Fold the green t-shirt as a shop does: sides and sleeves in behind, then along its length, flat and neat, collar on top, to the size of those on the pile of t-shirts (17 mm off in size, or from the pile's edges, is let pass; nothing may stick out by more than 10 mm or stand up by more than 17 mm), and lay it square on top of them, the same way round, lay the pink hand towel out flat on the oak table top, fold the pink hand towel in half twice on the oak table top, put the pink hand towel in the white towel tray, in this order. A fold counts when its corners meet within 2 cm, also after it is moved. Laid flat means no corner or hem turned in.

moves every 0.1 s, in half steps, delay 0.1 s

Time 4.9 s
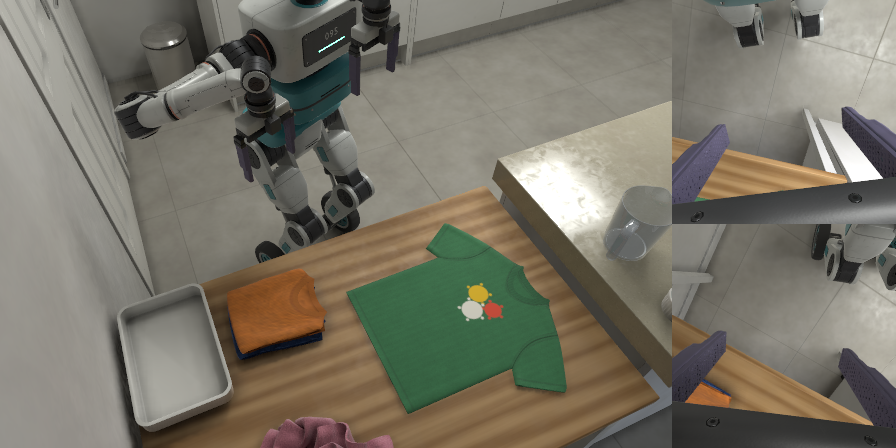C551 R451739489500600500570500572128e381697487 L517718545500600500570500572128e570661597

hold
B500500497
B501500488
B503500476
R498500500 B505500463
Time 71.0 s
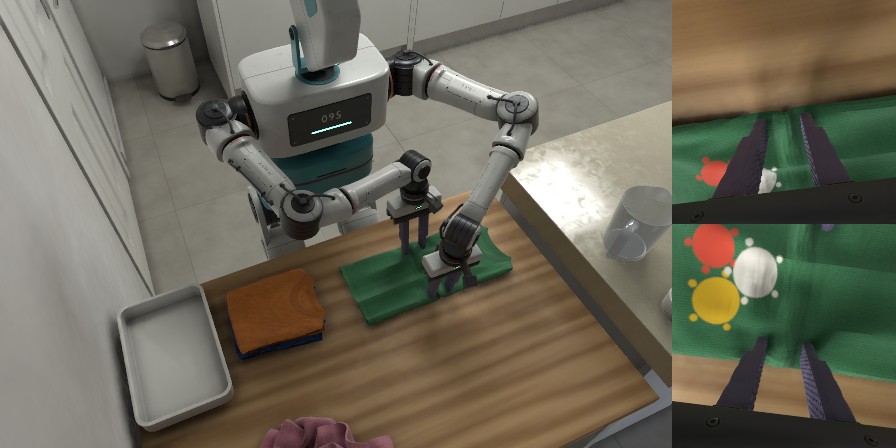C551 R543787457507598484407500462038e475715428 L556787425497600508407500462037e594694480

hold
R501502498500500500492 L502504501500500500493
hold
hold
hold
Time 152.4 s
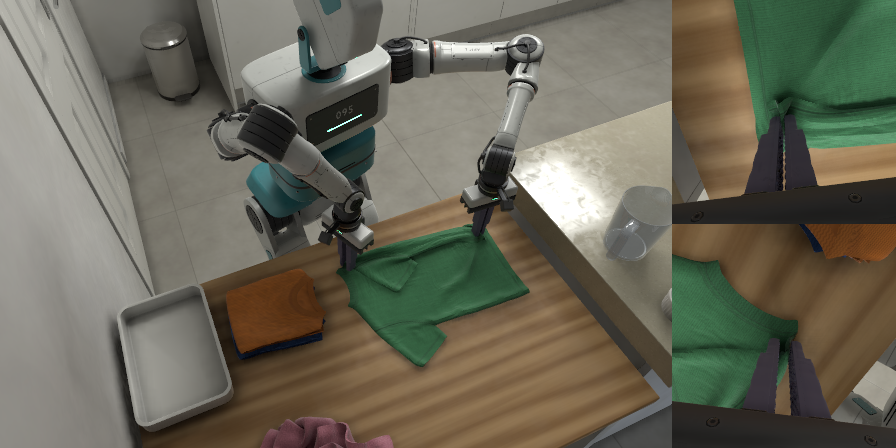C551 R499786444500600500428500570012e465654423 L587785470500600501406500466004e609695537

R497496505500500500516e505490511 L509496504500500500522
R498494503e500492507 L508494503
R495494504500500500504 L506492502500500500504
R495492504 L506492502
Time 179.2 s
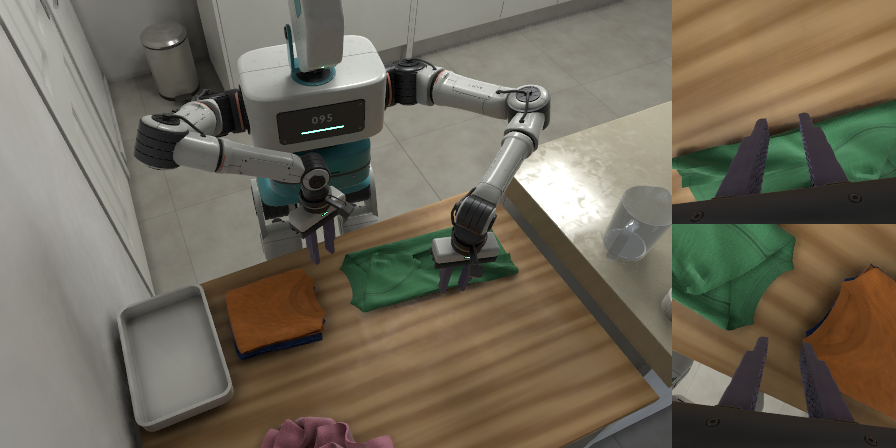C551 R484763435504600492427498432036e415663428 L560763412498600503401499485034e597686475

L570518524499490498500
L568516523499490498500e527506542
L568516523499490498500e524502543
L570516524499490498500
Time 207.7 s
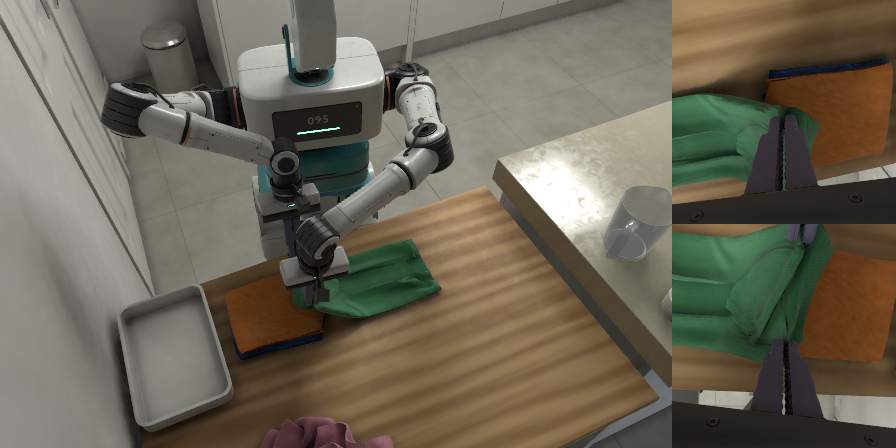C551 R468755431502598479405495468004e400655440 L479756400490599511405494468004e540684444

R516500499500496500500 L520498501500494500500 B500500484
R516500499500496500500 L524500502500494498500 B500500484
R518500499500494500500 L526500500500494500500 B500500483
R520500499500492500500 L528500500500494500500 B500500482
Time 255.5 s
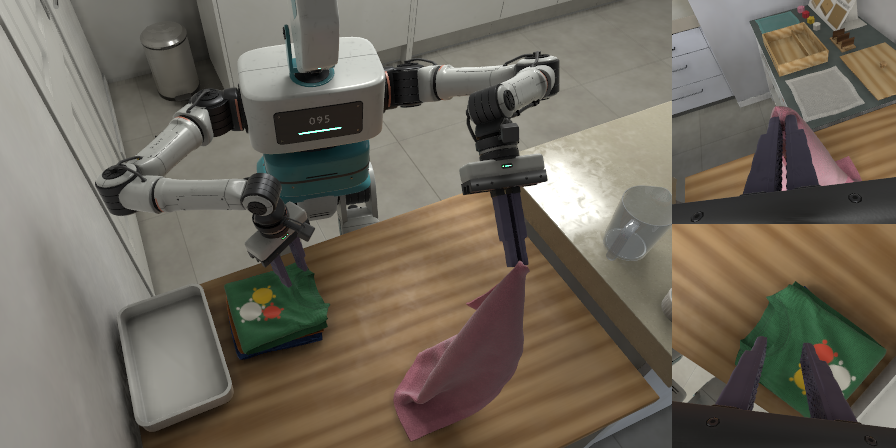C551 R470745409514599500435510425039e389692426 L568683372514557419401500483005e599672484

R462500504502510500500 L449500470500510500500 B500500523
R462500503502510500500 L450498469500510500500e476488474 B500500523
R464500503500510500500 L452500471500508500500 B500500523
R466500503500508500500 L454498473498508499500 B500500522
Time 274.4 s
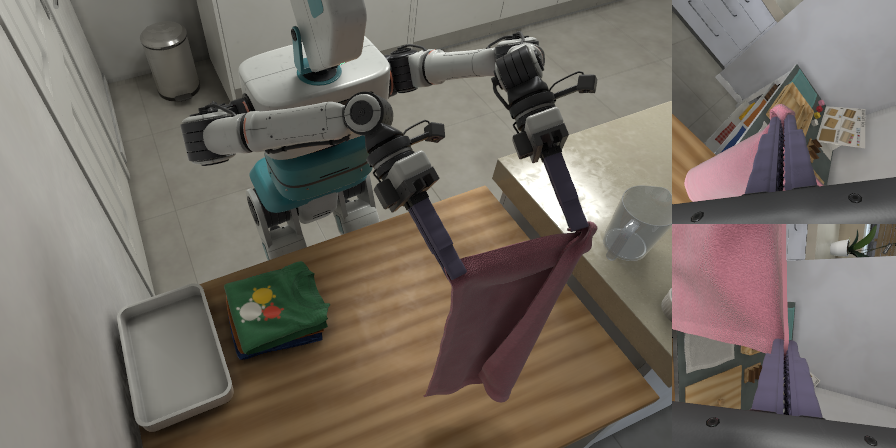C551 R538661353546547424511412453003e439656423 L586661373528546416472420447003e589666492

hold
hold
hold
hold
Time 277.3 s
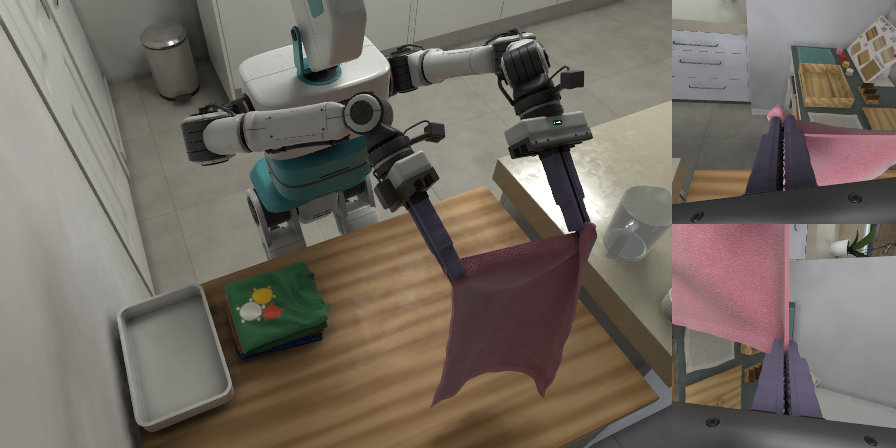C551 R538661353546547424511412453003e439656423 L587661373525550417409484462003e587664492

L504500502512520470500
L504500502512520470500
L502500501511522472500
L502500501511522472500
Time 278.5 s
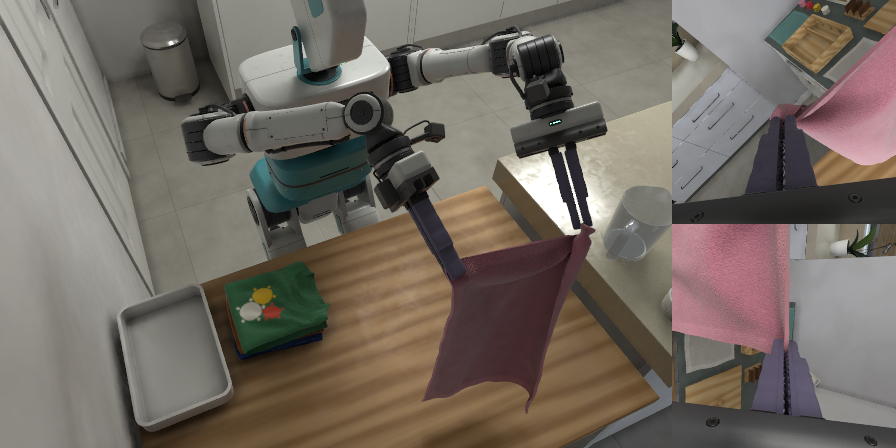C551 R538661353546547424511412453003e439656423 L588661374521556420413548511003e585662491

L504500502509522471500
L504500502511524472500
L502500501511524472500
L502500501509522471500
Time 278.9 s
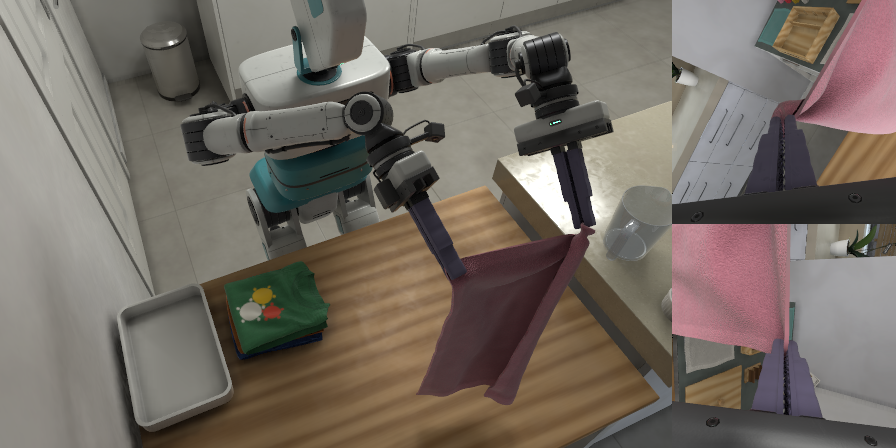C551 R538661353546547424511412453003e439656423 L589661374520558421426562527003e585662490

L504500502509522471500
L504500502511522472500
L504498502510522474500
L504498502508522473500
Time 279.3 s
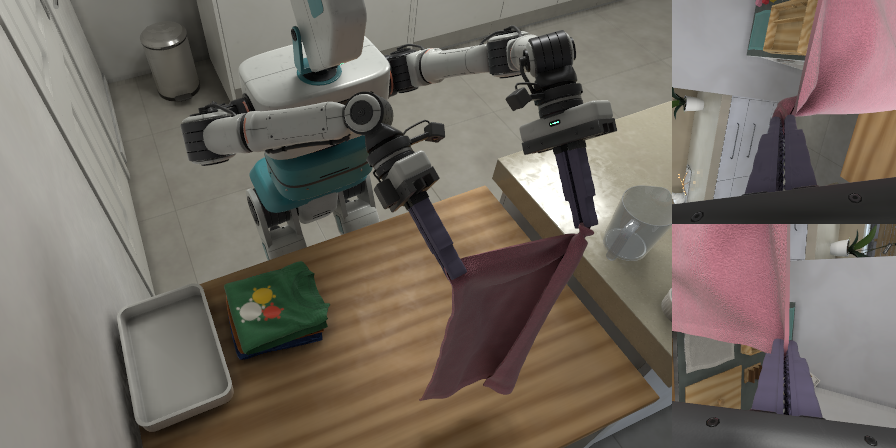C551 R538661353546547424511412453003e439656423 L590661375519560422446572543003e583662490

L504500502508520475500
L504500502507514481500
L502500501506510487500
hold
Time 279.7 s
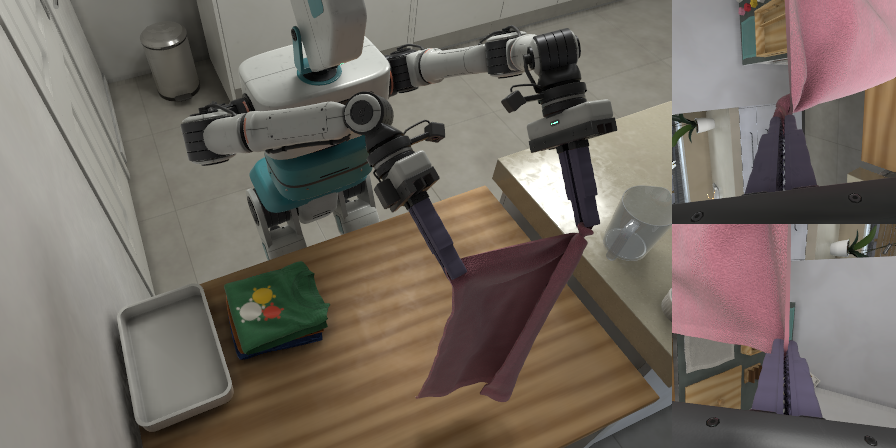C551 R538661353546547424512412453003e439656423 L590661375518561423466577553003e582661489

hold
hold
hold
hold
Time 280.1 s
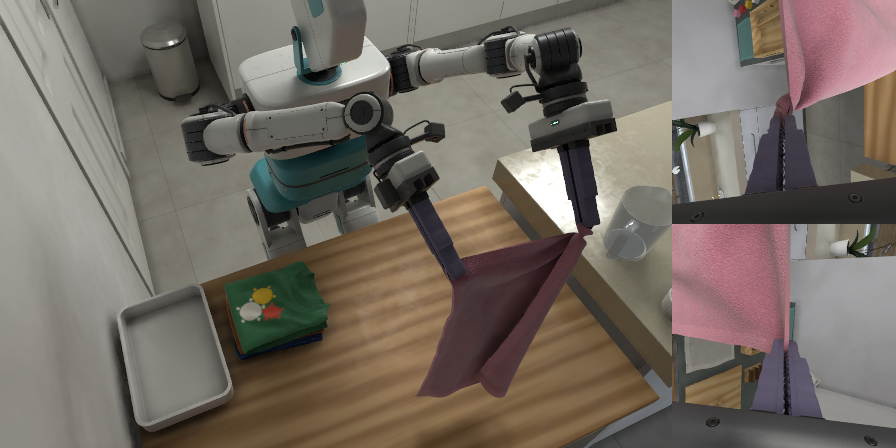C551 R538661353546547424512412453003e439656423 L590661375518562424469577555003e582661489

hold
hold
hold
hold
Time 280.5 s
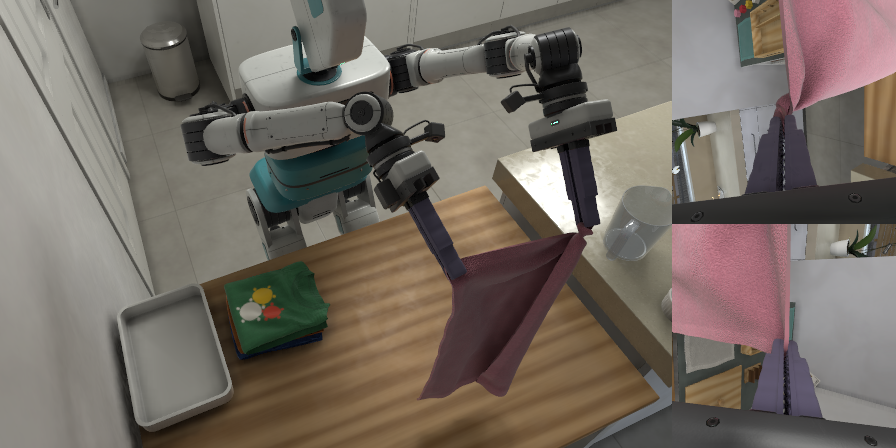C551 R538661353546547424511412453003e439656423 L590661375518562424469577555003e582661489

hold
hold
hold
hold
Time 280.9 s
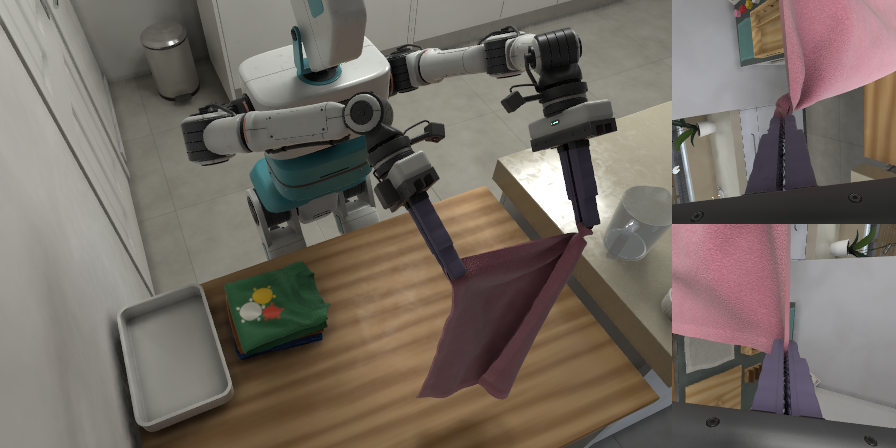C551 R538661353546547424511412453003e439656423 L590661375518562424468577555003e582661489

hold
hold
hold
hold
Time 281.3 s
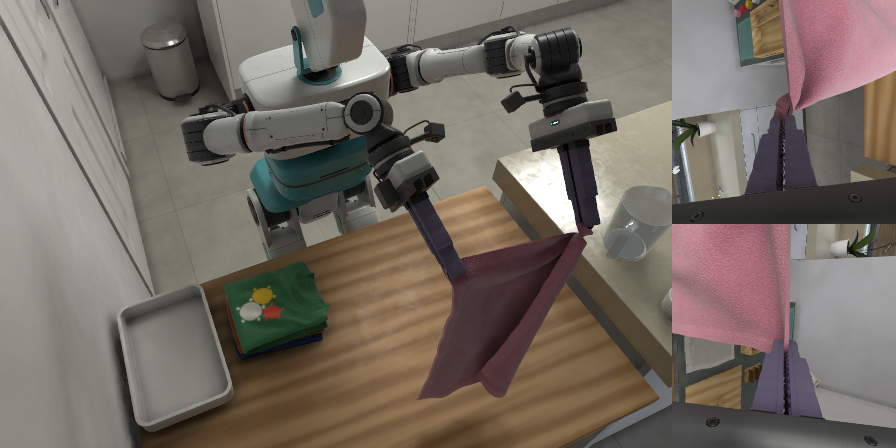C551 R538661353546547424511412453003e439656423 L590661375518562424468577555003e582661489

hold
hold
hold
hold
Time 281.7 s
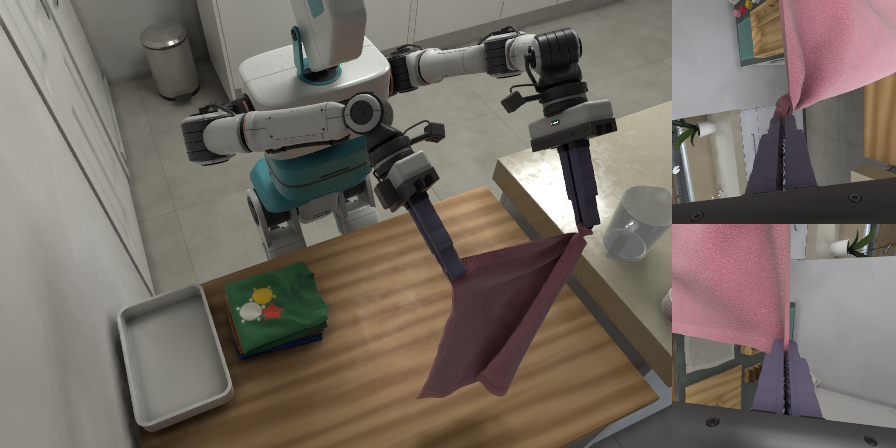C551 R538661353546547424511412453003e439656423 L590661375518562424468577555003e582661489

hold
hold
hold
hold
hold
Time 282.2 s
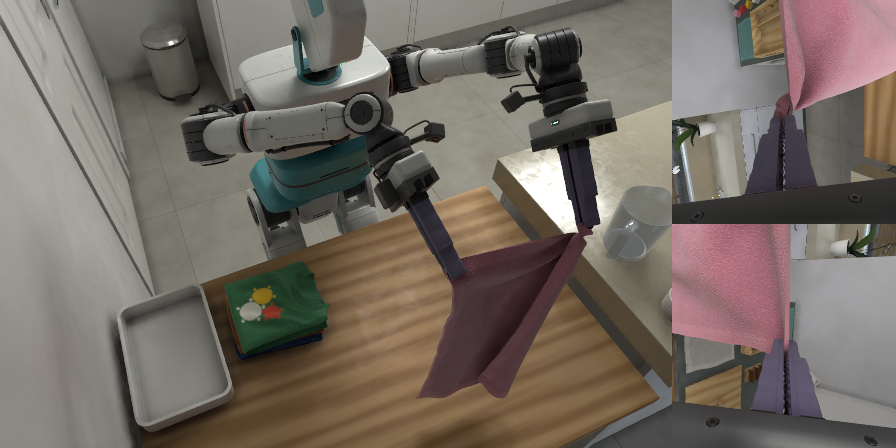C551 R538661353546547424511412453003e439656423 L590661375518562424468577555003e582661489

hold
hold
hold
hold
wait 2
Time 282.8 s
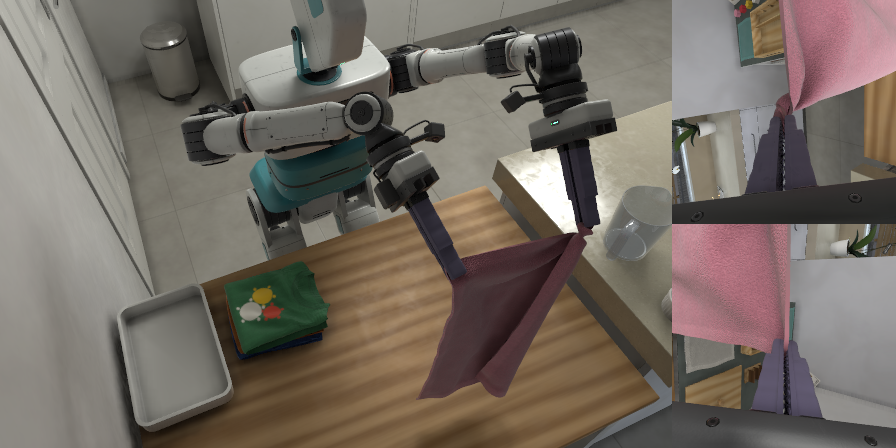C551 R538661353546547424511412453003e439656423 L590661375518562424468577555003e582661489

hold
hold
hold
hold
R503506493 L503506493497500496500
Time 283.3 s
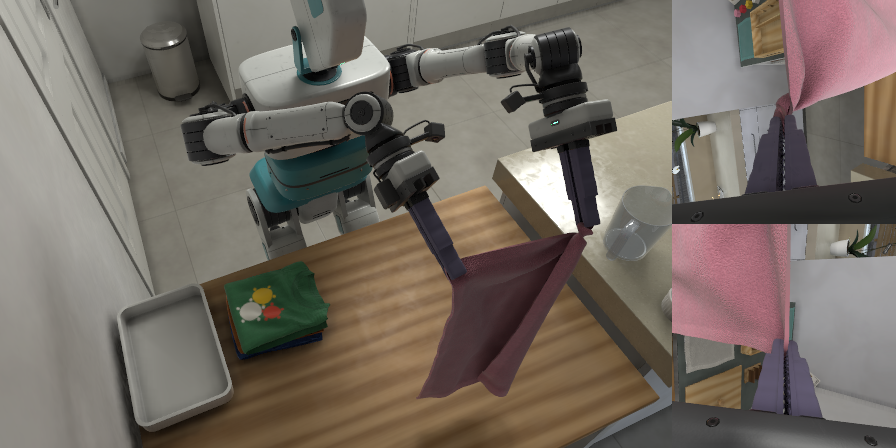C551 R538661353546547424511412453003e439656423 L590661375518562424468577555003e582661489

R505514485499500502500 L507514486495500497500
R509526476 L511526477492500498500
R511534472 L513534473490500497500
R509540476502500501500 L511540477490500497500e526522510
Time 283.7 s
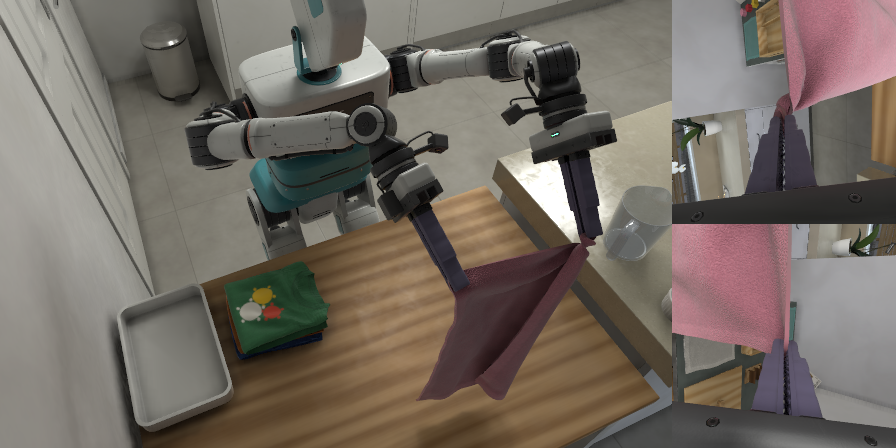C551 R540666348545547424512413453003e441659421 L592666370519557420470581551003e585665489

R502544486504500502500 L506544487494500499500
R496546505505500504500 L497546505501498503500
R491550518507500508500 L491550518506496505500
R486550529509500509500 L488550530510494507500
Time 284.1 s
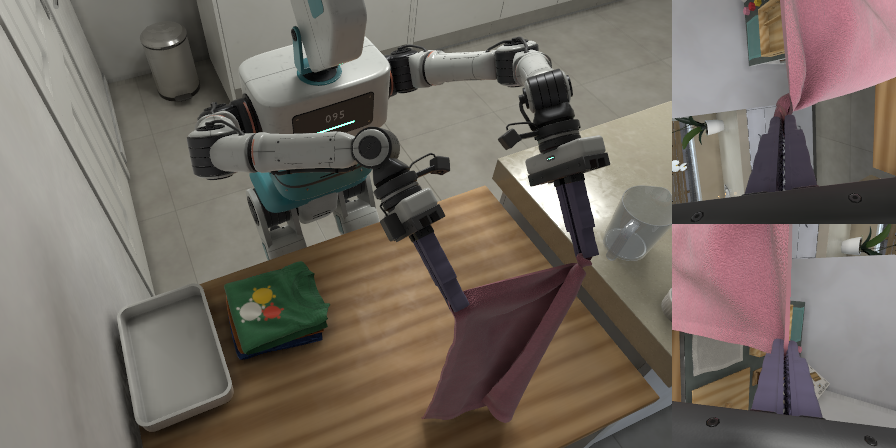C551 R540675348544550426514414450003e441661419 L592675370520556420468581549003e589668491

R483550536510500507500e481496498 L486550538512494508500
R483550541512502508500 L485550541512494508500
R482548542512502508500 L484548543514494509500
R481548544512500508500 L484548543514492509500
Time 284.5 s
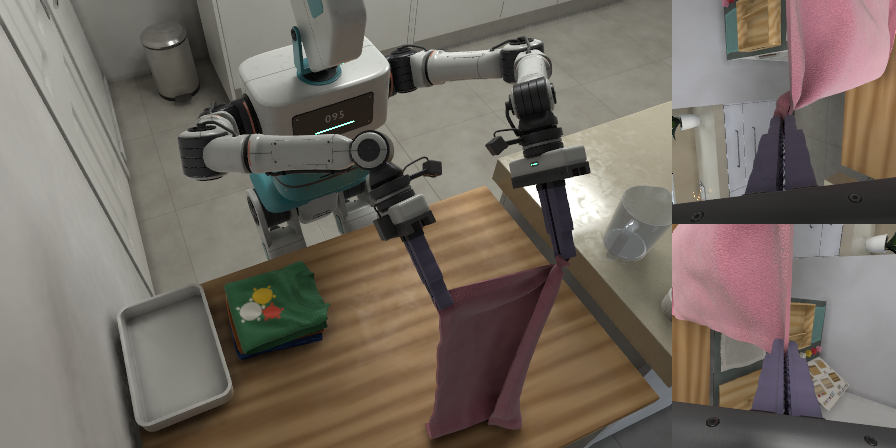C551 R536686355541558429518419444003e437661419 L589685378520563425461575553003e594670495

R479548543511500510500 L481548544514492509500
R481546544511500510500 L481546544514492509500
R483546545512500508500 L481546544513492511500
R481546544512502508500 L481548544513492511500
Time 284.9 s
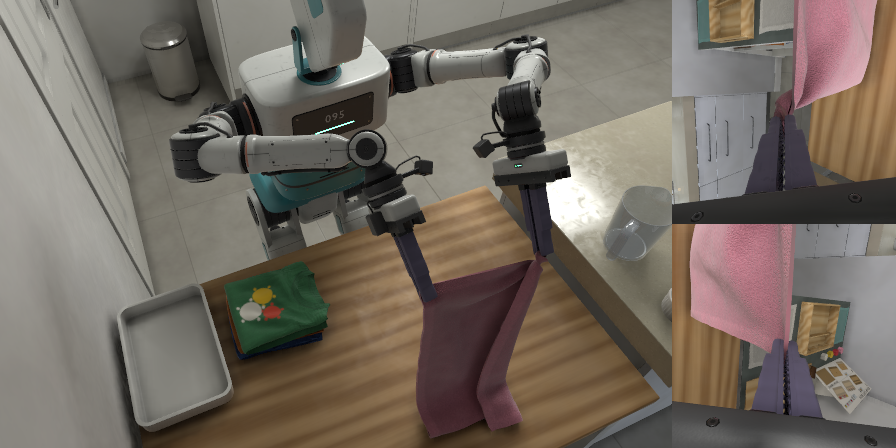C551 R532696365537565434522424438003e434662418 L585696387520571433453567557003e597672499

R481548544512502508500 L481548544513492511500
R481548544512500508500 L481546544513492511500
R481546544510500507500 L481546544514492509500
R481546544512500508500 L482546542514492509500
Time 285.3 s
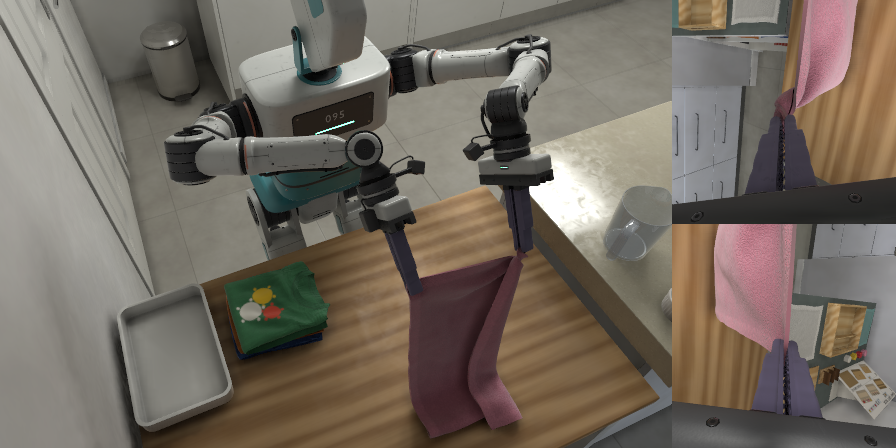C551 R528706375533572439526431433003e431663417 L581706397518578440445559560003e600674502

R481546544512500508500 L481546544514492509500e507502512
R481546544512500508500 L481546544514492509500
R481546544512500508500e498500499 L481546544512492508500
R481546544512500508500 L481548544511490510500
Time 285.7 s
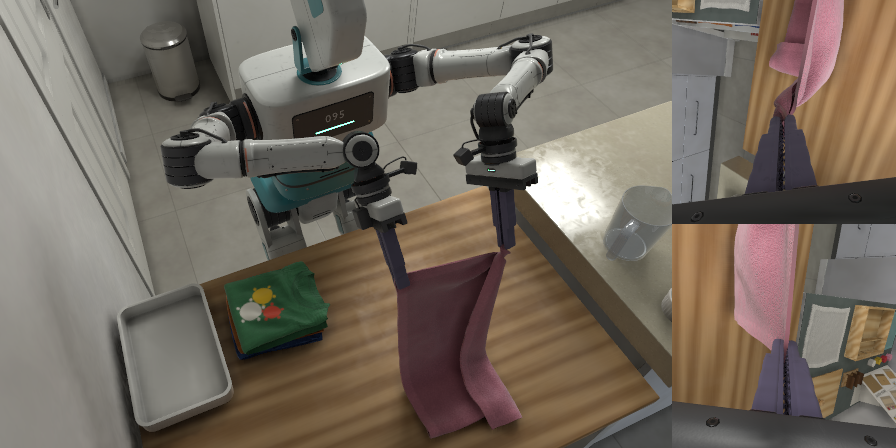C551 R524716384529578445529438427003e429664416 L577716407517584449438550561003e602675505

R481546544512500508500 L483546545511490510500
R481546544512502508500 L481546544514492509500
R481546544513502506500 L481546544514492509500
R481546544513500506500 L481546544512490508500
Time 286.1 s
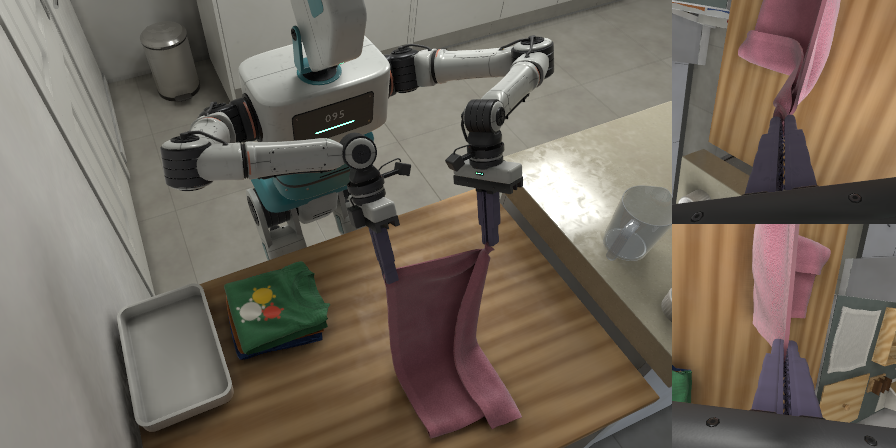C551 R520726394524584451532445423003e429665416 L573726416515589457431540560003e604677507

R481546544512500508500 L481546544512490508500
R483546545514500509500 L481546544512490508500
R483546545512500508500 L483546545512490508500
R481546544511500505500 L481546544512492508500
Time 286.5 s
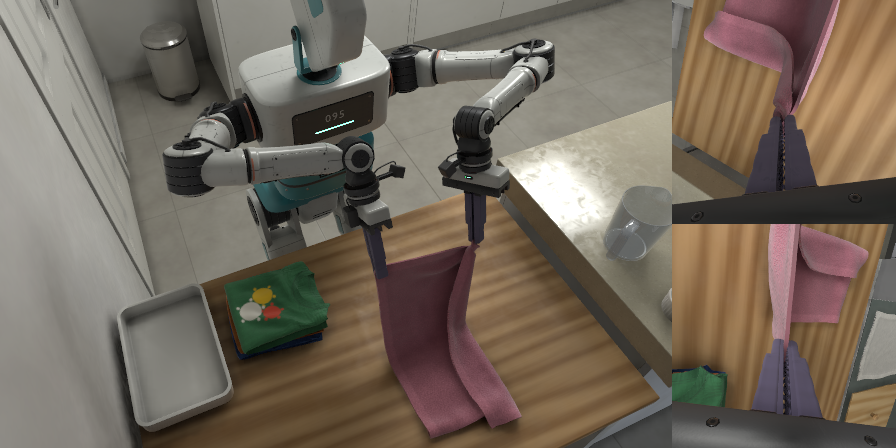C551 R516736403520589459534454418003e430667415 L569736426513593465425532558003e605680509

R481546544511500505500e502508496 L481546544510492507500e506508510
R481546544513500506500e504508497 L481546544508492506500
R481544544511500505500 L482544542508492506500
R481544544511500505500 L482544542510492507500
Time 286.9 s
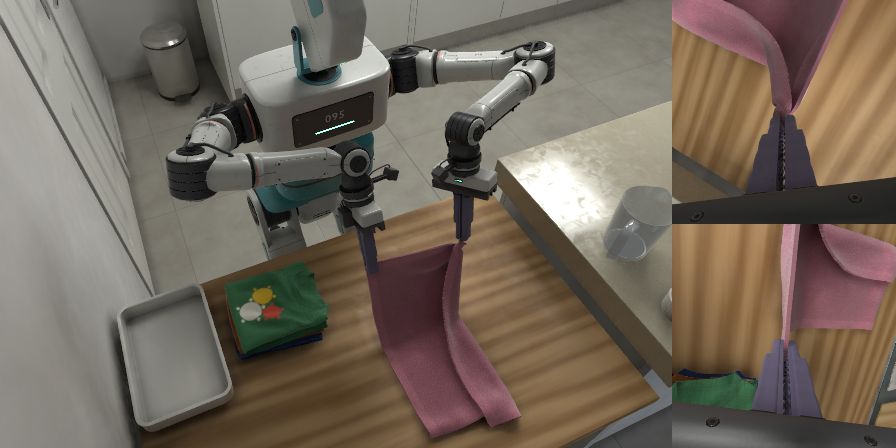C551 R512746413516592465536462415003e430669414 L565746436510596472420524555003e607683511

R482544542511500505500 L482544542510492507500
R482546542510500507500 L481544544511492505500
R481546544510500507500 L481546544509492504500
R481544544511500505500 L481544544508490506500
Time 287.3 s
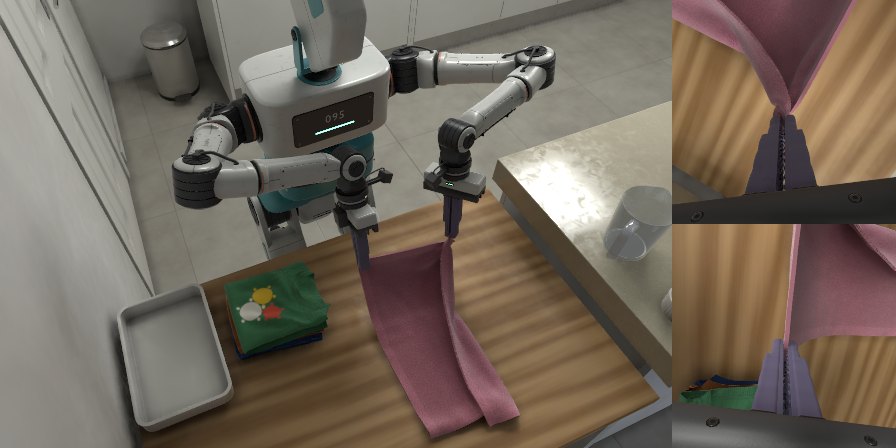C551 R508756422512595472537469412003e432673412 L561756445508598480416517552003e608686512

R483544545509500504500 L481544544508490506500
R483542545509500504500 L481544544508492506500e504512506
R480542546509500504500 L482544547509492504500
R480542546509500504500 L480540546509492504500
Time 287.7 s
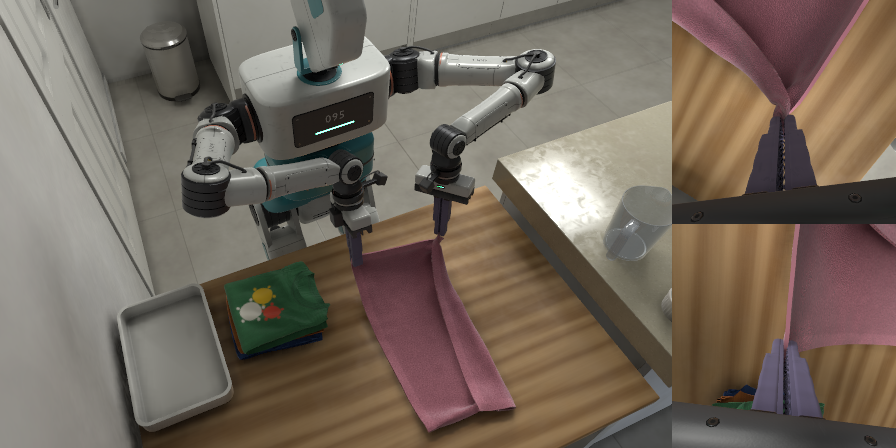C551 R504765432509597478538476411003e435677411 L557766455505599486412511547003e609690513

R480542546509500504500e519514498 L480540546509492504500
R480540546510500503500 L480540546508492506500
R479540548509500504500 L479540548506492505500
R481538549507500503500 L480540546507492503500
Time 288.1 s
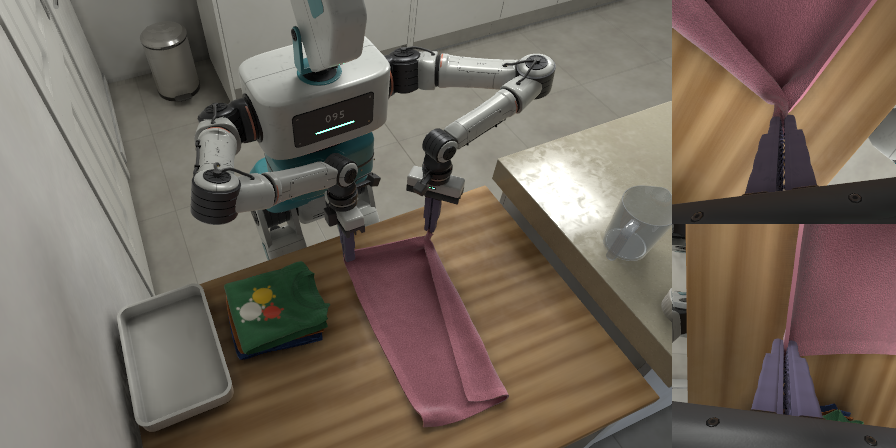C551 R499774442507598484538483409003e439680410 L552774465502600492409506542003e610693514

R480538546507500503500 L482540547507494503500
R482534542507500503500 L481538544505496503500
R484530539507500503500 L484534539
R487524532 L488526530502500501500
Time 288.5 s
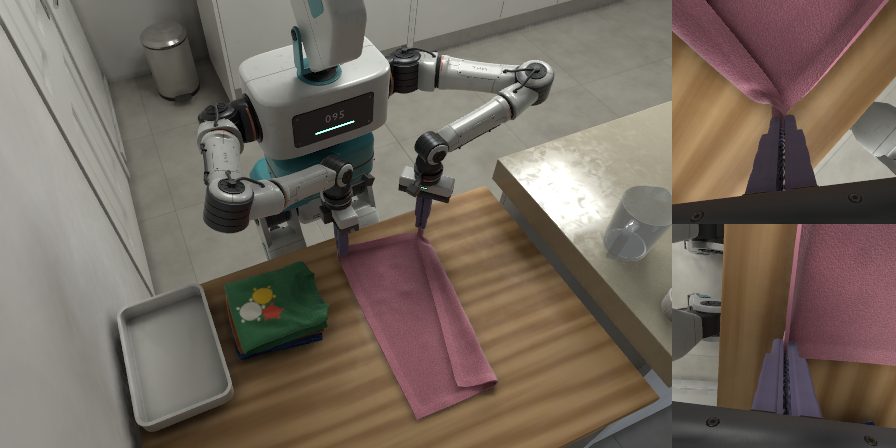C551 R495782452504599489539488409003e444686410 L548783475501600496408503539003e611698515

R490516522504500500500 L491518523
R495508511 L495510511e499498497
hold
R500500500
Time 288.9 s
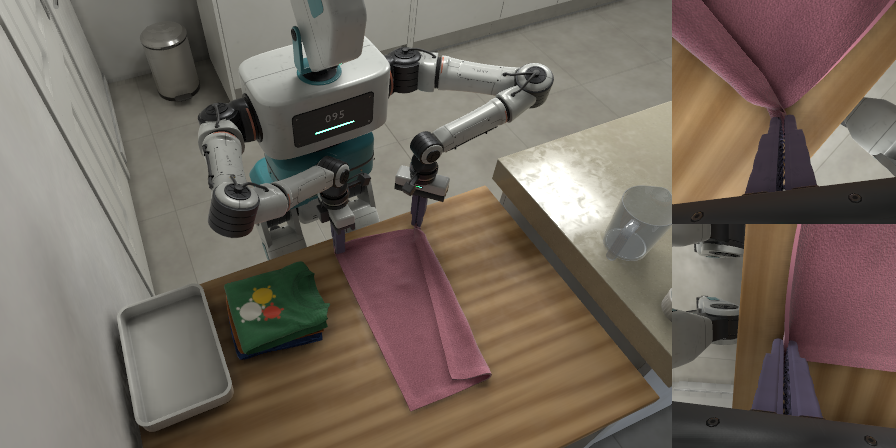C551 R494785456504599491539490408003e446689409 L547786478501600496408503539003e611700514

hold
R500500500500500500512 L500502500502500501512
R498498504 L499500502
R496498509499500502529 L501496503504498502529
R496494513 L504492506507498503500
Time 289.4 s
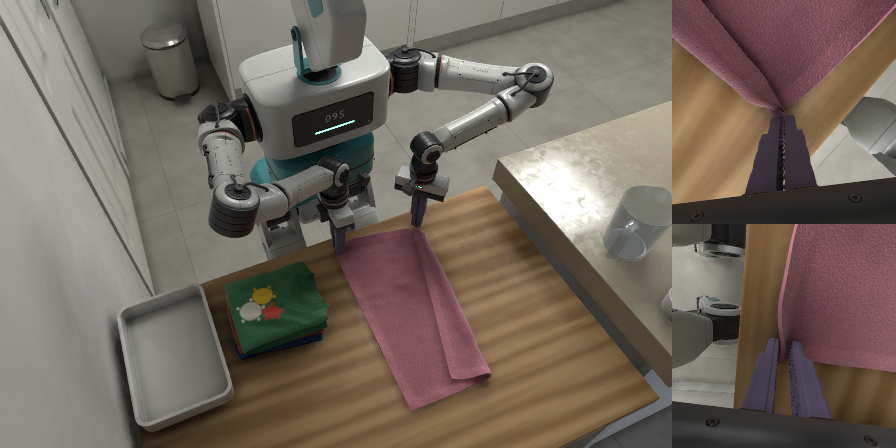C551 R493785456504599491539490408024e446689409 L547786479501600497408502539003e611700514

R496490513500500500508 L505490504509500504528
R495486511 L505486504507500503500
R497482507 L503480504505500503500
R498470504 L504468502504500502500
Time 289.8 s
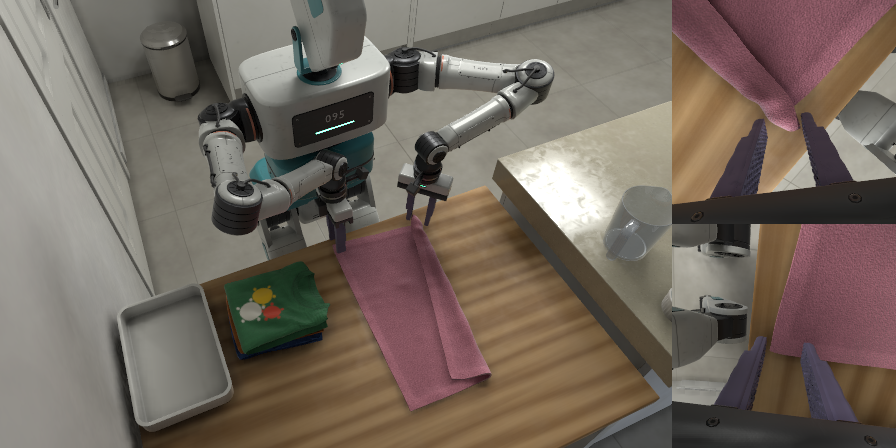C551 R492783459504599491539490408040e447688410 L548783480498600502408498538039e611699516

R500460500 L505458498504500502500
R499460493 L508462493502498501500
R500464487e475472501 L511468485501496498500
R499458475e465468503 L514464476499496497500
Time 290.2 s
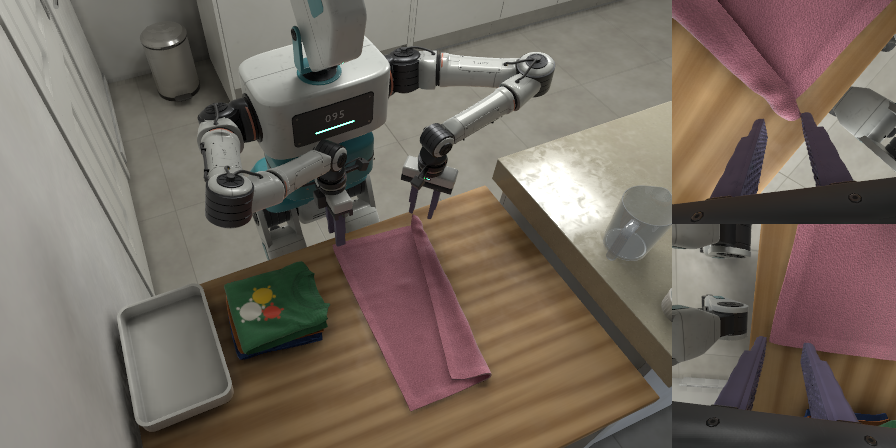C551 R492775458504599491539490408040e445683410 L549775479497600504407496537039e612695519

R499450466500502500500 L517458468496494498500
R501448456499510497500 L519458465492492498500
R502452450498520495500 L523462462492490498500
R502462441499528493500 L522468459492488498500
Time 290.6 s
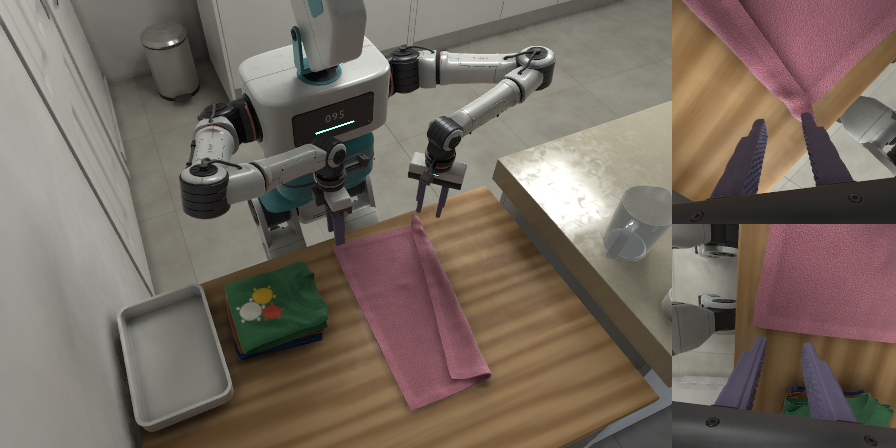C551 R492764450505599490534489407040e435677411 L553766472499600500405499533039e611692520

R502470436499532493500 L521474457490488497500
R502474435497534492500 L518478458490490497500e498486499
R503476435498534490500 L520482459490490497500
R502478435498534490500 L520482459490490497500
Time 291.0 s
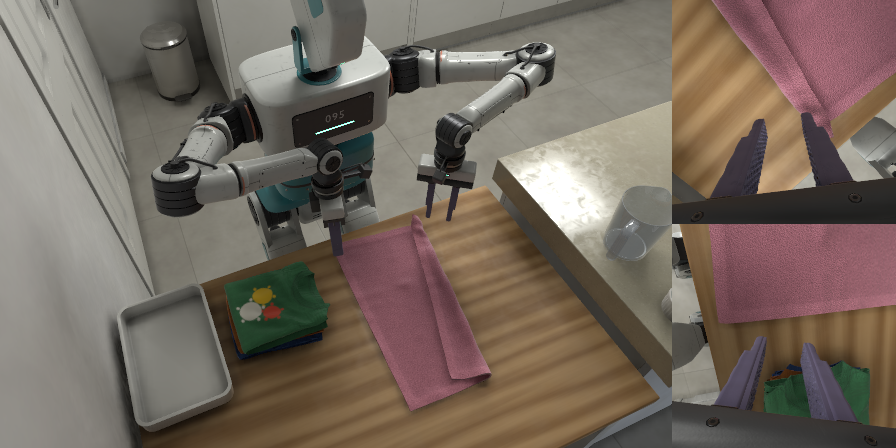C551 R493757437508599488510487401040e423676411 L557761463500600493403502524039e611689520

R503478435497534492500 L521480457490488497500
R502478435497534492500 L520480459490488497500
R502478435498534490500e474494508 L520482459489490499500
R503478437497532492500 L517482459489490499500
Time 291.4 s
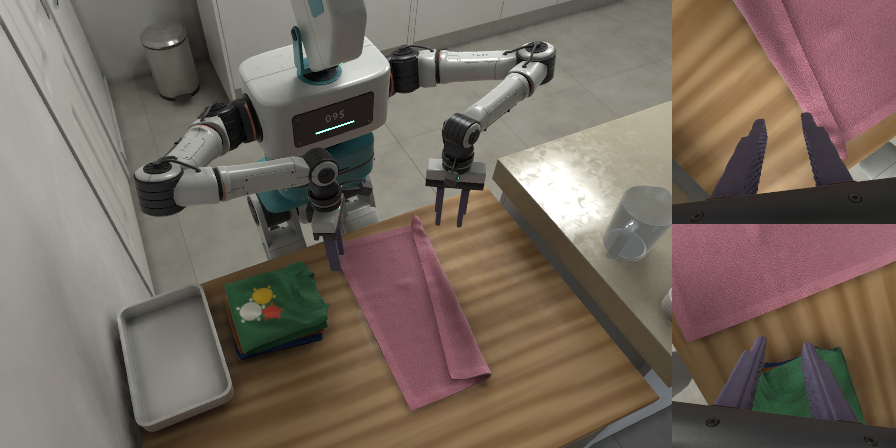C551 R493753422511598484483486402040e415676411 L562757454503599486401505516039e610688519

R504480444497530492500 L517484464490492497500
R503484457498522495500 L513488473493494497500
R499490469497516496500 L509492482495494497500
R501494485499508497500 L507494490
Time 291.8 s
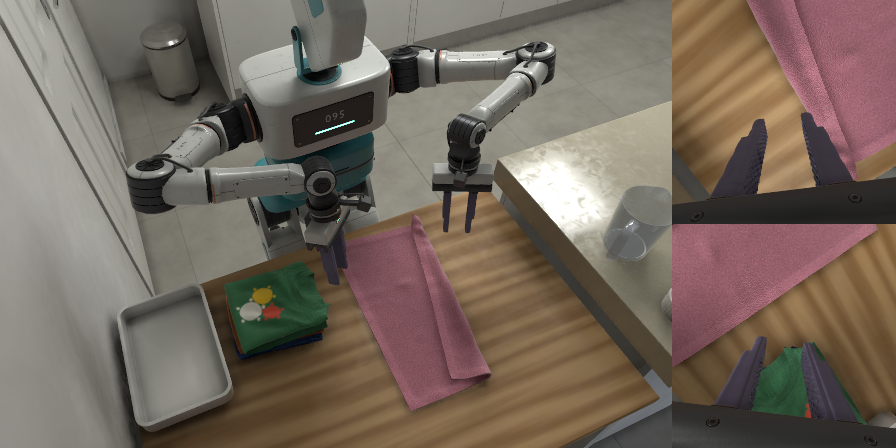C551 R494749411513597481464486408040e411676412 L565754447505598480401507510039e610687518

R500498496 L502498496
hold
hold
L499504488499500502500
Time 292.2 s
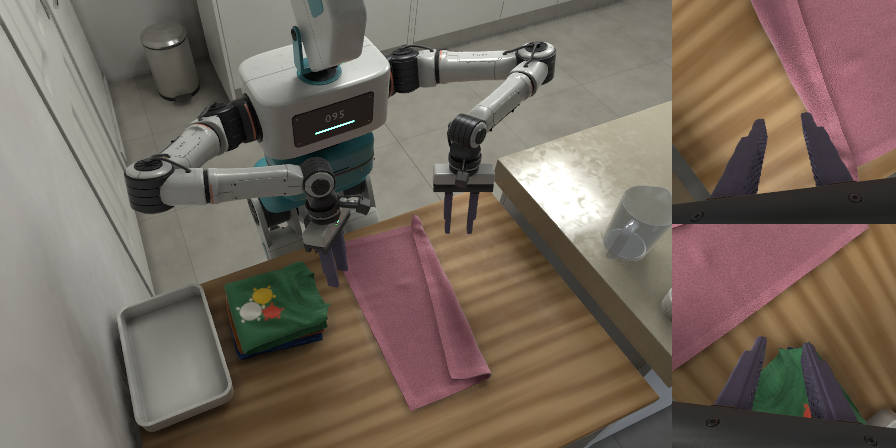C551 R494748410513597480462487409040e411676413 L565753446505598479401507509039e610687517

L498508472499498502500
L497512452497496501500
L494516437497494501497e485498453
L495518427496494503500e480496448
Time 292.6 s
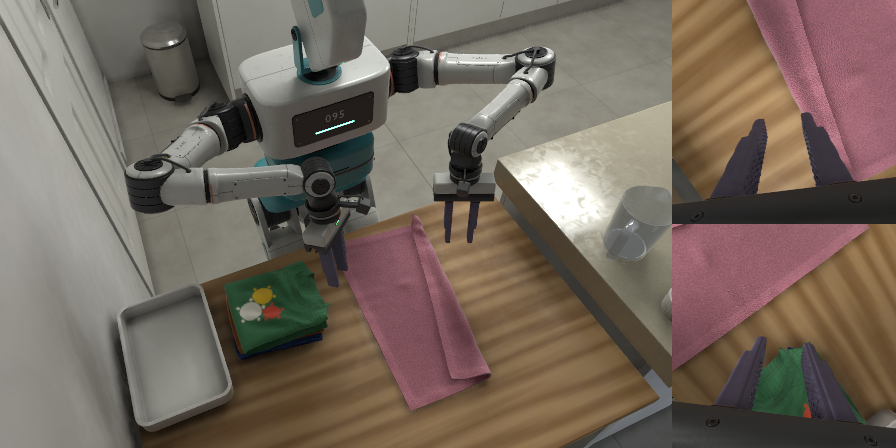C551 R494748410513597480462487409040e411676413 L565755438505598478400506507039e609687513

L495520422495494502500e478504445
L496520420493494501500
L494520420493494501500
L494520420495494502500
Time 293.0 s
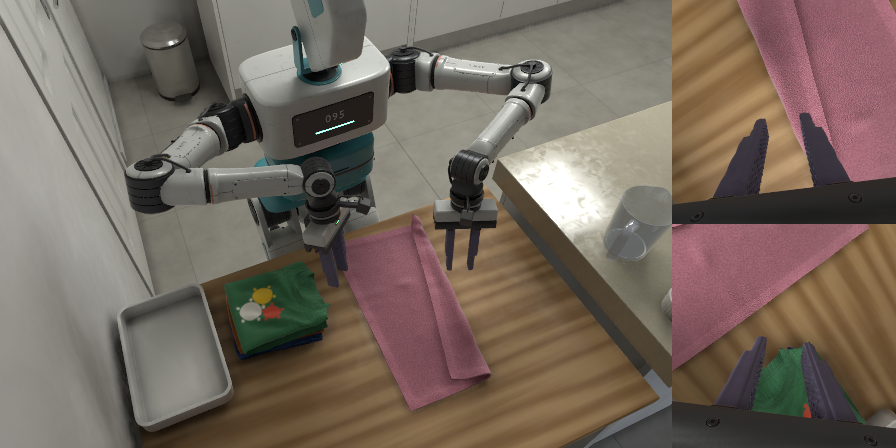C551 R494748410513597480462486409040e411676413 L564759421505597476400505502036e604688501

L494520420495492502496
L494520420494492504500
L494518420492494503500
L494518420493494501500
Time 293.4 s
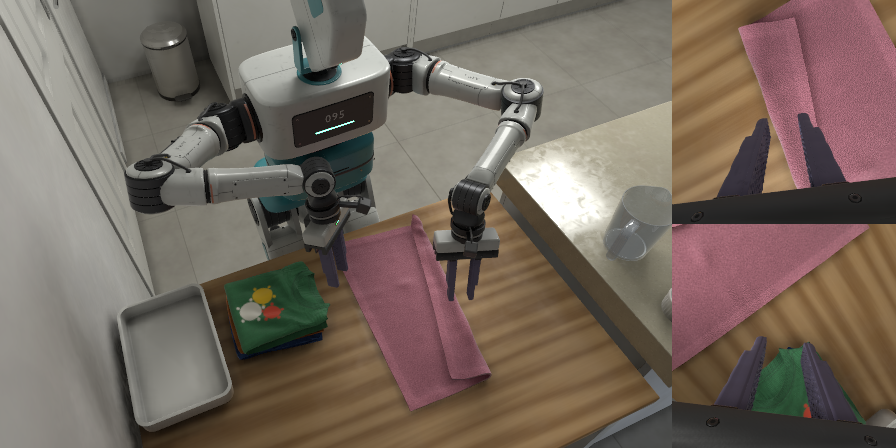C551 R494748410513597480462486409040e411676413 L562764404504596473400503496032e597692489

L494520420495494502497
L494520420495494502500
L494518420493494501500
L494518424493494501500
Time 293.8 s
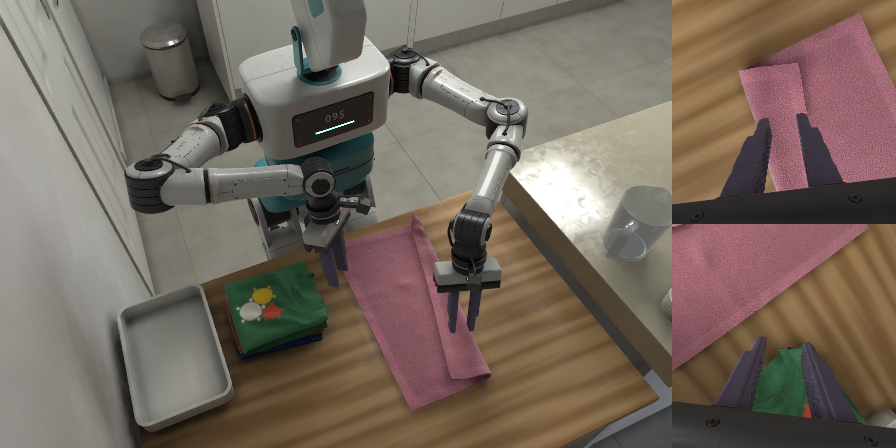C551 R494748410513597480462486409040e411676413 L561768387504595471400501491029e587696477

L495516431495494502500
L496512447496496500500
L498508462496496500500
L499504479
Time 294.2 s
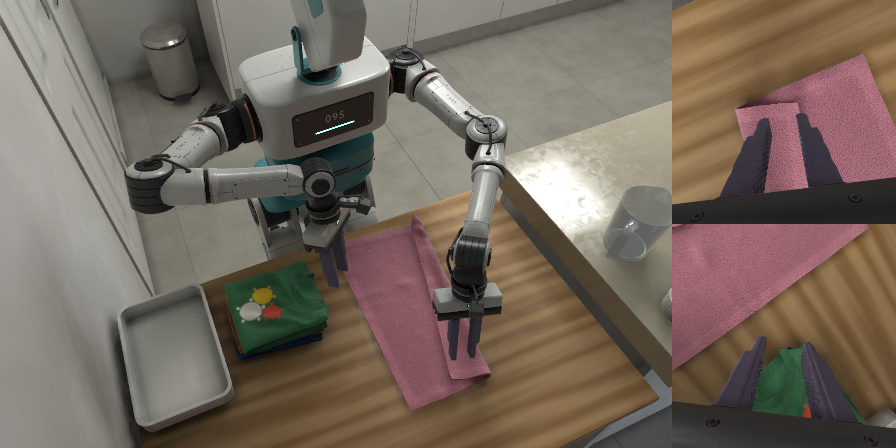C551 R494748410513597480462486409040e411676413 L560772373504595468401500487029e574702467

hold
hold
hold
hold
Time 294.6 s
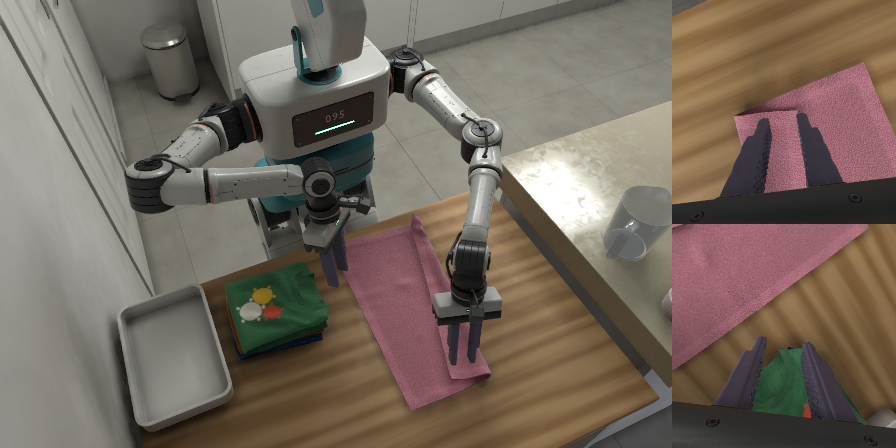C551 R494748410513597480462487409040e411676413 L560772372504594467401500487029e573702467

L500506500501500498500
L499512497
L495522496500500496500
L492528494501500494500
L489534495502500492500
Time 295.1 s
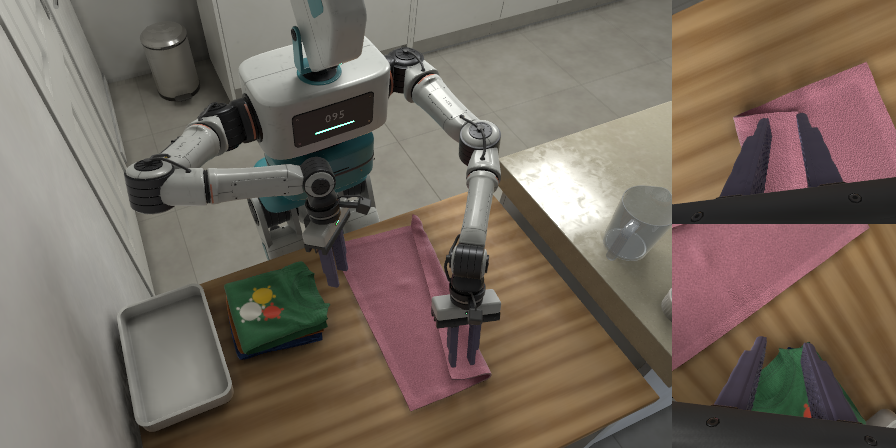C551 R494748410513597480462487409040e411676413 L560774371506594467401501487029e571703466

L491534496502500492500
L495534497
L501532498499500497500
L500526500
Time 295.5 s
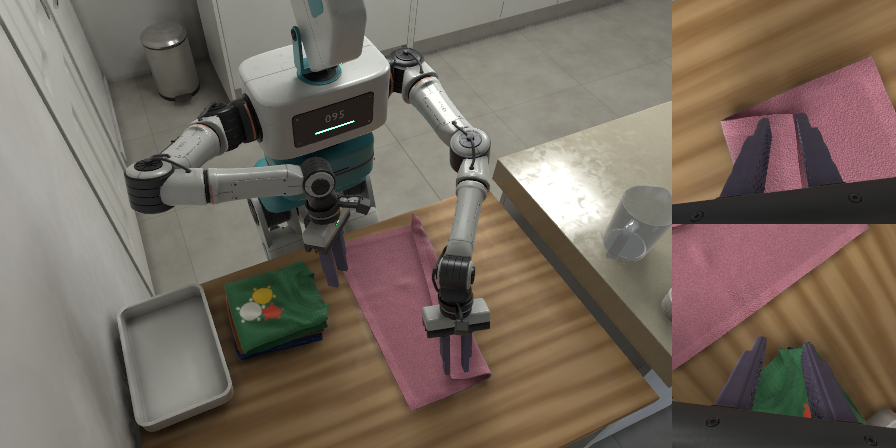C551 R494748410513597480462487409040e411676413 L558782370510594468401507487029e567707464

L500516500
L500508500
hold
hold
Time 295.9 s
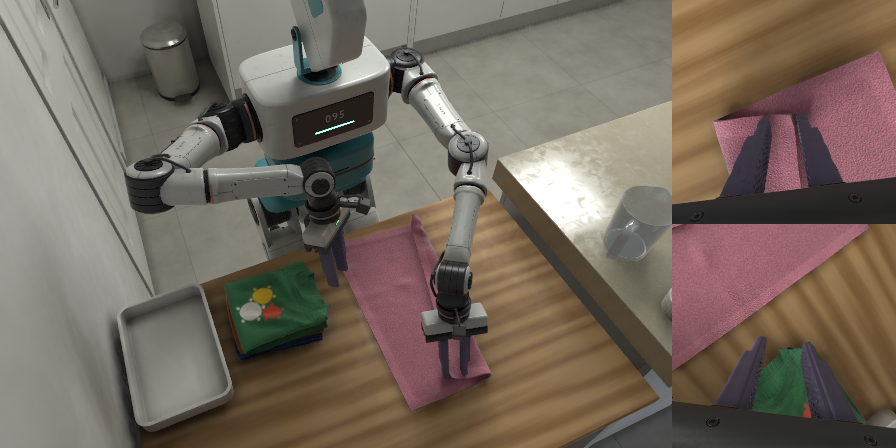C551 R494748410513597480462487409040e411676413 L558786370511594468401507487029e566709464

L502500501500500500496
L504500500500500500490
L506500501
L506502501500500500490
L506500501500500500490
